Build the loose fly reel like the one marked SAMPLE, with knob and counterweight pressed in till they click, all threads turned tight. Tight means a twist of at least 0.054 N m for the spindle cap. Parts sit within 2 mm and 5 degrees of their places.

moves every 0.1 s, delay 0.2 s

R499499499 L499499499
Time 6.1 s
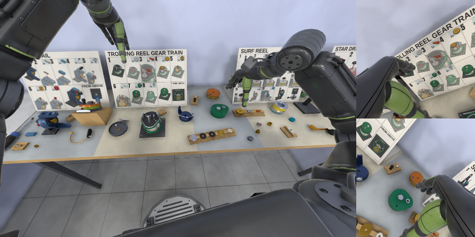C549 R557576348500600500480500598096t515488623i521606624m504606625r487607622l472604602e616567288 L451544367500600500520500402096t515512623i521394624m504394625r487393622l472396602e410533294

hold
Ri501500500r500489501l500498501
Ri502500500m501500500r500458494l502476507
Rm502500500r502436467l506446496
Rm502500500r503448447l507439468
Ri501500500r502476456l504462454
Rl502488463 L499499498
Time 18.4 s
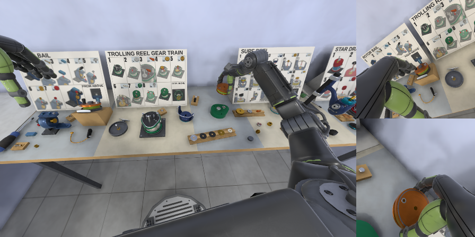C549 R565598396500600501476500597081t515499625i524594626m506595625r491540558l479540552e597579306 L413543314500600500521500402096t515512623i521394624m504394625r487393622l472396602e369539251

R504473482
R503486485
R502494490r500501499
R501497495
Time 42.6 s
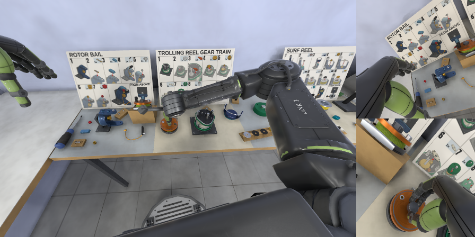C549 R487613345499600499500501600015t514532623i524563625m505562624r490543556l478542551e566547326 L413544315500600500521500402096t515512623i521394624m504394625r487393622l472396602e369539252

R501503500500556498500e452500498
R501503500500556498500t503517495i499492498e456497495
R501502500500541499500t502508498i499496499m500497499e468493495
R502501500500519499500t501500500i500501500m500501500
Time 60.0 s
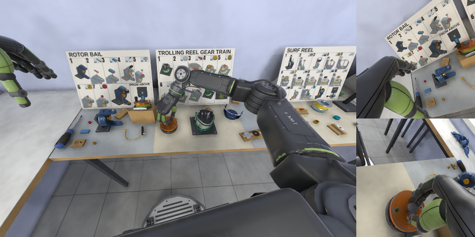C549 R487613345500600500423500437017t515531624i524562626m506563625r490540563l479539557e567563325 L413544314500600500521500402096t515512623i521394624m504394625r487393622l472396602e369539251

R502502499500542500500t503516495i498490497m500494498r500500497l500500498
R502502499500539500500t503518494i498489496m500493497l500501498
R502502498500535500500t504518494r500501497l500501498e510482496
R502502498499533500500m499493497l500501498e504478498
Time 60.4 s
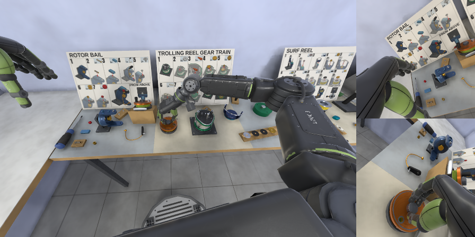C549 R487614346500600500400500502016t514531624i524562626m506562624r491540559l479540554e579558322 L413544315500600500520500402096t515512623i521394624m504394625r487393622l472396602e369539251

R502502498499532499500
R502502498500533498500r499501499l500501499
R502502498500536499500
R501502498500539499500
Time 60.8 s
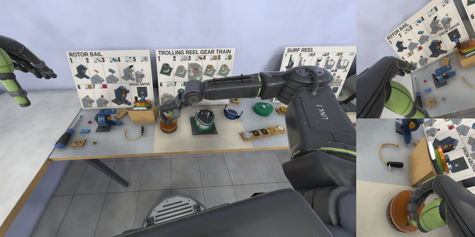C549 R487613346500600500414500550015t514532623i524562625m506563624r491541557l479541552e582549320 L413543315500600500521500402096t515512623i521394624m504394625r487393622l472396602e369539251

R501503499500544498500r500501499l500500499
R501503499500550498500e461503512
R501502499500554499500
R501502499500555498500
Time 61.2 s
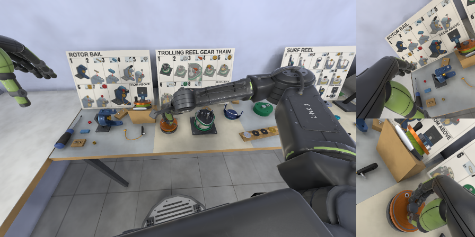C549 R486613345499600499460500592015t514532623i524562625m506562624r490542556l478542551e575551323 L413543315500600500521500402096t515512623i521394624m504394625r487393622l472396602e369539251

R501503499500555498500e447509507
R501503499499555498500e448493502 Le500499499
R502503499499555498500e449483498
R502502499499552498500t504515496i498491498m500495499e454485495
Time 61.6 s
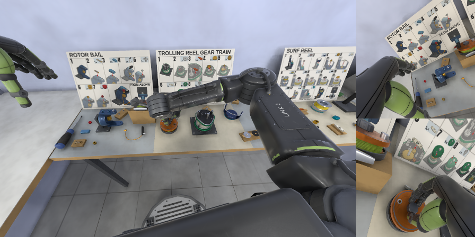C549 R486614345498600500540500592015t514532623i524561625m506562624r490543556l478542551e555554327 L413544315500600500520500402096t515512623i521394624m504394625r487393622l472396602e370540251

R502502499499534498500t502506499i499497500m500498500
R502501498500513499500t500499500i500501500m500501500
R502500498t500497500i500503500m500503500e494495499
R501498498499498499500t500496500i500505500m500505500e496488498
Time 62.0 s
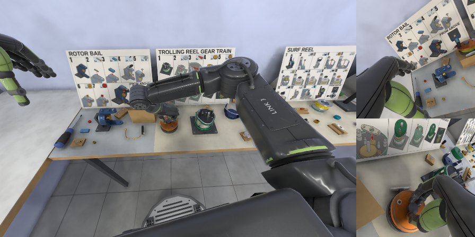C549 R487612346500600500585500552016t514530624i524561626m506562624r490543556l478542551e539546326 L414543315500600500521500402096t515512623i521394624m504394625r487393622l472396602e370538251

R501498499499480499500t501494500i500509500m500507500r500498503l500499501e506483499
R501498499500459500500m500505501r500498506l501498505
R502498499500448501500i500505500r500498506l500499504
R503499498500446501500r500500503l501499506
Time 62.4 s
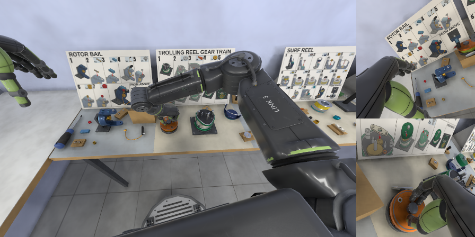C549 R487613345500600500573500568028t514525624i524568625m506569624r490541557l478541551e539543326 L414544315500600500520500402096t515512623i521394624m504394625r487393622l472396602e370539251

R502499499500447501500m501501500r500500502
R501499499500447501500r500500502l501499504
R500498499500447501500l500500502e547497492
R501498499500448501500r500500502
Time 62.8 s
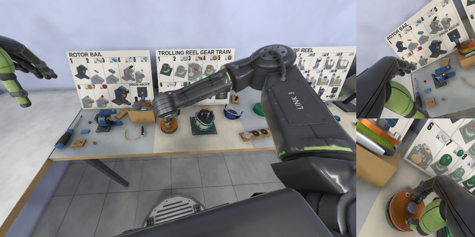C549 R487613345500600500500500600033t515523624i524571625m506571625r490540563l479539558e557539326 L413544315500600500520500402096t515512623i521394624m504394625r487393622l472396602e369539251

R501498500500453502500r500500502l500500501e535497490
R501498501500459502500r500500502
R501498501500464501500
R501499501500468501500
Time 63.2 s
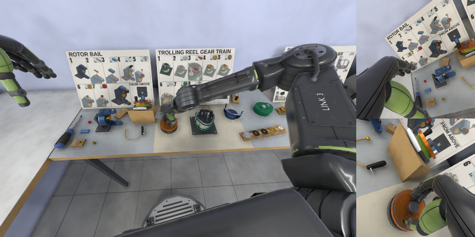C549 R487613345501600500432501573033t515523624i524571625m507571625r490540565l479539559e574537322 L413543315500600500521500402096t515512623i521394624m504394625r487393622l472396602e369539251

R500498502500472501500
R500498502500473501500e506518502
R500499500500472501500e510536503
R501499500500468501500e504544504
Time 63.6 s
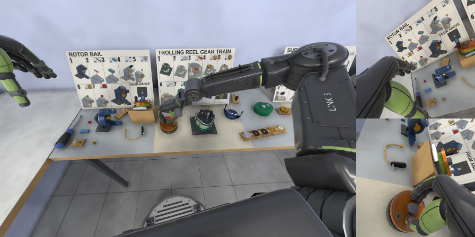C549 R487613345501600500406501534033t515523624i524571625m507571625r490540566l479539560e578536320 L413543315500600500520500402096t515512623i521394624m504394625r487393622l472396602e369539251

R501499500501464501500e496546504 Le500502501
R501499500501461501500e484542506
R501501500500455500500
R500501499500456501500
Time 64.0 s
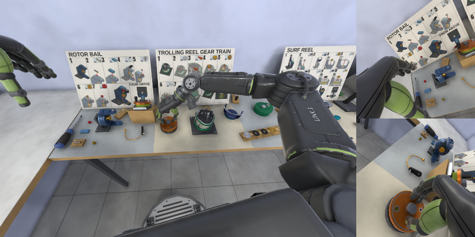C549 R487613345500600500401500484033t515523624i524571625m507571625r490540566l479539560e579554322 L413543315500600500521500402096t515512623i521394624m504394625r487393622l472396602e369539251

R499500499500473501500
R500499499
hold
R502499499501500500500
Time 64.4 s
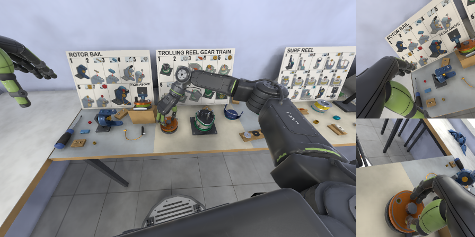C549 R487614345500600499421499439033t515523624i524571625m507571625r490540566l479539560e568563324 L413544314500600500521500402096t515512623i521394624m504394625r487393622l472396602e370539251

hold
Ri499499500
R501498500t501506499i499496499m499497499r500500499l500500499
Rt500506500i500493500m500493500r500500501l501500500
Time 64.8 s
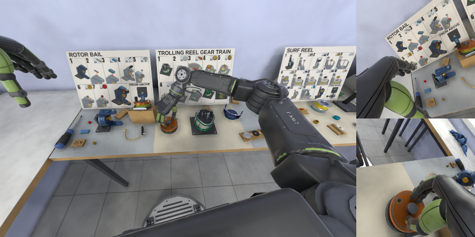C549 R487613345500600500421500439033t515523624i524571625m507571625r490540566l479539560e568563325 L413544314500600500521500402096t515512623i521394624m504394625r487393622l472396602e369539251

Rt500501500i500499500m500499500r500500501
Rt500506499i500497499m500497499r500500499l500500499
Rt500502501i500495500m500496500r500500499l499500500
Ri500496501m500496501r499500500l499500500
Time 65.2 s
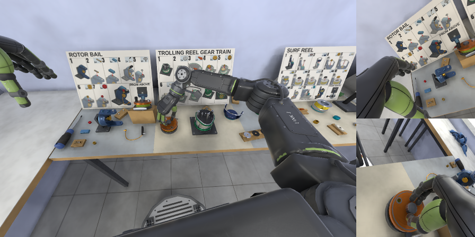C549 R487613345500600500421500439025t515527624i524567625m506567625r490540566l479539560e568562325 L413544314500600500521500402096t515512623i521394624m504394625r487393622l472396602e369539251

Rt500496501m500497501r500500501l500500501
Rt500502500i500499500m499500500l501500500
Rt501510497i499495498m500497498r500500499l501500499
Rt502518495i499492497m500493497r500500497l501500497
Ri499492497
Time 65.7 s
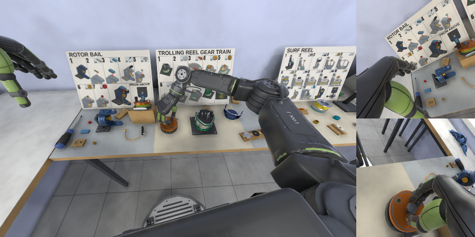C549 R487613345500600500421500439020t515528625i524563626m506563625r490540566l479539560e568562325 L413544315500600500521500402096t515512623i521394624m504394625r487393622l472396602e369539251

R501499499500507500500t501516495i499491497m500493497r500500497l501500497
R501500499500526499500r500500497e522493495
R502501499500542499500l501500498
R502501498500543500500t502517495m499493498r500500497l500500498e530482491
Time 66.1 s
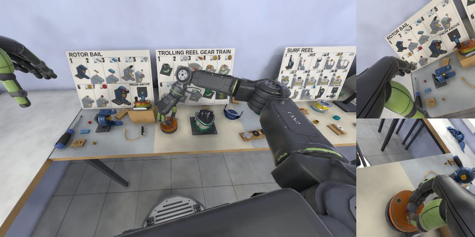C549 R487613345500600500415500447016t515531624i524562625m507562624r490540563l479539556e569562324 L413544314500600500521500402096t515512623i521394624m504394625r487393622l472396602e369539251

R502501498500539501500t503518494i498490497m499492497l500500498
R502501499500536500500r500501497l500500498
R501501499499534500500l500501498
R501501498499532499500r500501498e500479499
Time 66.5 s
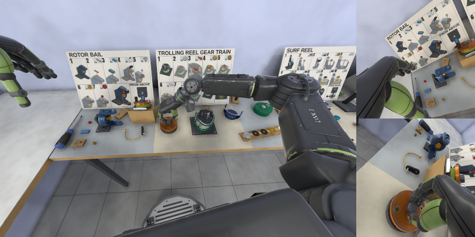C549 R487614346500600500400500500015t514532624i524562625m506562624r490540560l479539554e580555321 L413543315500600500520500402096t515512623i521394624m504394625r487393622l472396602e369539251

R502502498500531499500
R501502498500532499500t504517494r500501499l500501499
R501502498500537499500
R501502498500541499500
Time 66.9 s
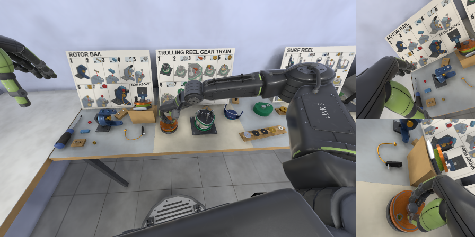C549 R487613345500600500412500548015t514532624i524562625m506562624r490541557l479540552e582547320 L413544315500600500521500402096t515512623i521394624m504394625r487393622l472396602e369539251

R501502499500546498500r499501499l500501499e469504511
R501502499499552498500
R501502499500556498500e449504511
R501502499500557498500
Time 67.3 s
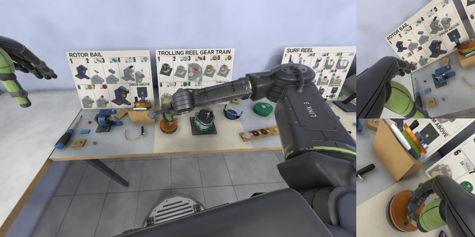C549 R487614345499600500465500594015t515532623i524562625m506562624r490542556l478542551e574549323 L413544315500600500520500402096t515512623i521394624m504394625r487393622l472396602e369539251

R501502499500557498500e448509505
R501502500499557498500e449498501
R501503500499557498500e449485496
R501502499499557498500e453482493
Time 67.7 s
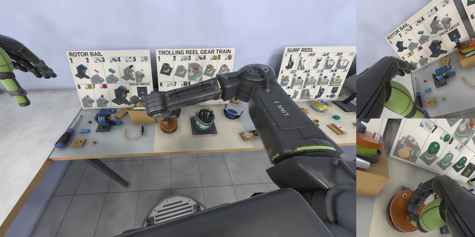C549 R487613345499600500539500592015t515531624i524562625m506562624r490542556l478542551e553551327 L413543315500600500521500402096t515512623i521394624m504394625r487393622l472396602e370539251

R501501499499544498500t502510498i499496499m500497499e466487493
R501501499499521499500t500501500i500501500m500500501
R501499499t500498500i500502500m500502500
R501498499t501496500i500504500m500504500
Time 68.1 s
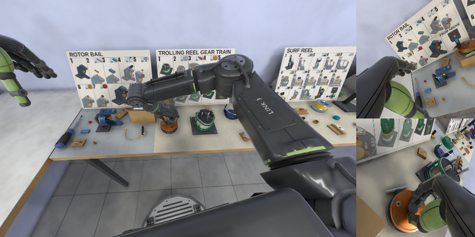C549 R487613346500600500593500538015t514531624i524561625m506561624r490542556l478542551e535544325 L413543315500600500521500402096t515512623i521394624m504394625r487393622l472396602e370539252

R501497499500488500500t501494500i500508500m500507500r500499502l500499501
R501497498500467500500t501493500m500507501r501497503l501497503e515487501
R502498498500453500500t501496500r500499506l500499504
R502498498500449501500t500499500r500499504l500499503e532484501
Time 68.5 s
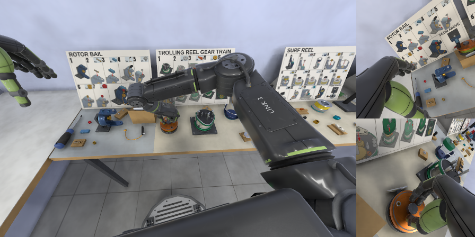C549 R487613345500600500589500546027t514525624i524567625m506567624r490541557l478541551e535543325 L414544315500600500521500402096t515512623i521394624m504394625r487393622l472396602e370539251

R502499499500448501500r500500503l500501504
R502499499500449501500r500500502l501499504e539488498
R501499499500449501500r500500502l501499504
R501498499500449501500r500500502
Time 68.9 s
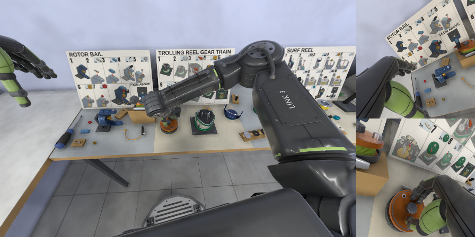C549 R487613345500600500539500592032t515523624i524570625m506570625r490540562l478540555e548537325 L414544315500600500520500402096t515512623i521394624m504394625r487393622l472396602e370539251

R502499499500448501500r500500502e546499492
R502499500500448501500r500500502
R501498500500455502500e529495491
R501498501500466502500e513489493
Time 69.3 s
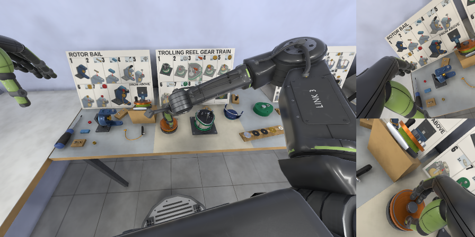C549 R487613345501600500462500593032t515523624i524570625m506570625r490540564l479539559e567535323 L413543315500600500521500402096t515512623i521394624m504394625r487393622l472396602e369539251

R501498501500472501500
R501499501499474501500
R500499501500475501500
R500498501501476501500e509520503
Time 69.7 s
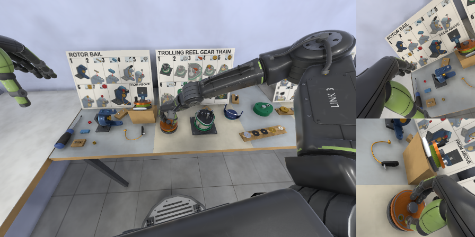C549 R487613345501600500418501557032t515523624i524570625m506570625r490540566l479539559e575531320 L413543315500600500520500402096t515512623i521394624m504394625r487393622l472396602e369539251

R501498501501476501500e515536504
R502500500500476500500e512541504
R501500500500473500500e503543505
R500499500501465501500e495545506
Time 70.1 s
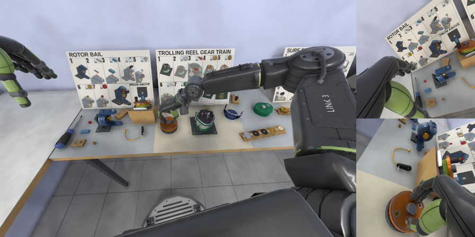C549 R487613345500600500402500519032t515523624i524570625m506570625r490540566l479539559e578538320 L413544315500600500521500402096t515512623i521394624m504394625r487393622l472396602e369539251

R501499500501458501500
R501500500500453500500
R500500500500451500500
R499501499500467501500
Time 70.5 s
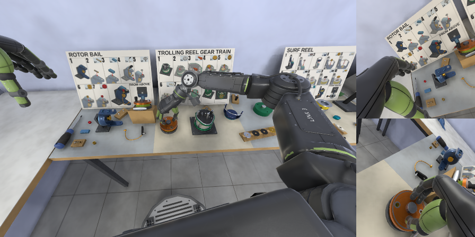C549 R487613346500600500407500464032t515523624i524570625m506570625r490540566l479539559e576556323 L413543315500600500521500402096t515512623i521394624m504394625r487393622l472396602e369539251

R500500499
R502499499501498500500
R502499499
Rt500504500i499497500m501496500
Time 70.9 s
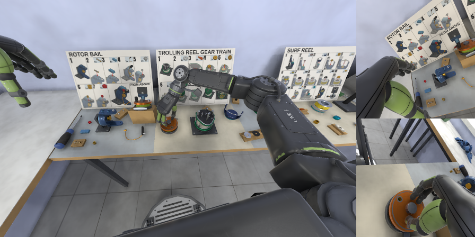C549 R487613345499600499427499431032t515523624i524570625m506570625r490540566l479539559e565560325 L413544314500600500521500402096t515512623i521394624m504394625r487393622l472396602e370539251

Rt500503500m501498500
Rt501506499m500497499r500500499l500500499
Rt500503500i500497500m500495500r500500501l500500501
Ri500497500m500496500
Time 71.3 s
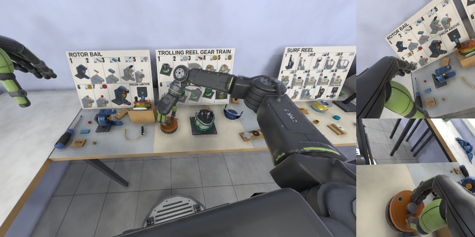C549 R487613345499600500427499431027t515526624i523568625m507568625r490540566l479539559e565560325 L413544314500600500521500402096t515512623i521394624m504394625r487393622l472396602e369539251

Rt500502501i500497501m500497501r500500501l500500501
Ri500496500m500496500
Rt500503500i500496500
Rt500501500i500498500m500499500
Rt501509498i500496499m500497499r500501498l501500498
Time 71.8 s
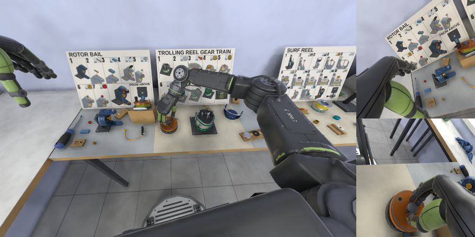C549 R487613345500600500427499431019t515529625i524564626m506563626r490540566l478539560e565560326 L413544314500600500521500402096t515512623i521394624m504394625r487393622l472396602e369539251

Rt501516495i499493498m499493497r500500497l501500497
Rt502520493i499490496m499491495r500500497
R501499499500502500500m499491496r500500497l501500497
R501500499500520499500t502519494i498489497m500490496r500500497e518496496
R501501499500541499500i498490497r500500497l501500497
R502501498500547500500r500500497e535485491
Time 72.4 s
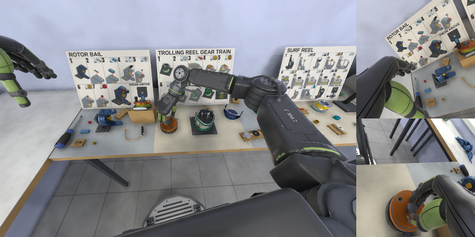C549 R487613345500600500427500431015t515532624i524562625m506562625r490540563l479539557e565560325 L413544314500600500521500402096t515512623i521394624m504394625r487393622l472396602e369539251

R502501499500543500500m500491497r500500497l500500498e525477492
R502502499500539500500
R502502498500535500500t502518494r500501498l500501498
R502502498500532500500
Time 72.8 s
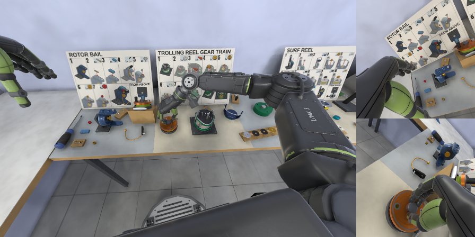C549 R487614346500600500402500481015t515532624i524562625m506562625r490540560l480539554e578553322 L413544314500600500521500402096t515512623i521394624m504394625r487393622l472396602e369539251

R502502497499530499500e499488499
R501502497499532499500t502517495i498491498m499491497r499501499l500501499e499508501
R501503497500535499500e498526503
R501502498500537499500r499501499e494535504 Le500503502
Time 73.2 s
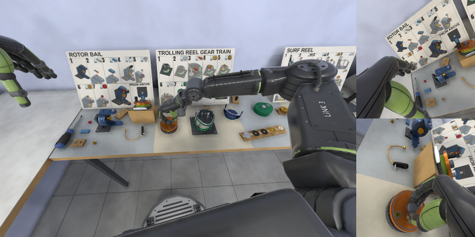C549 R487613346500600500405500532015t515531624i524562625m507562625r491541558l479540552e581545320 L413544315500600500521500402096t515512623i521394624m504394625r487393622l472396602e369539251

R501503499500543499500t503516495i498492497m500492497r500501499l500501499e481531507
R501503499500549499500t502515495m500493497 Le501500501
R501502499500535499500t502514496i499493498m500494498r500502499e474509508
R500502499501514499500i499492498
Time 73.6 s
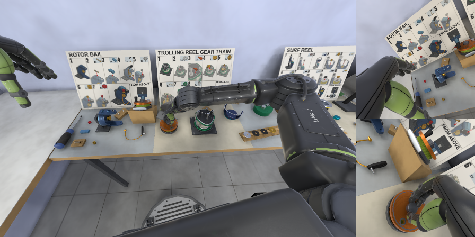C549 R487613345500600500443500582015t515531624i524562626m506561625r490542557l479541551e578556322 L413543315500600500521500402096t515512623i521394624m504394625r487393622l472396602e369539252

Rt502516495m500494497
hold
R502502500499501499500t502515496
R502504500499508499500m500494498
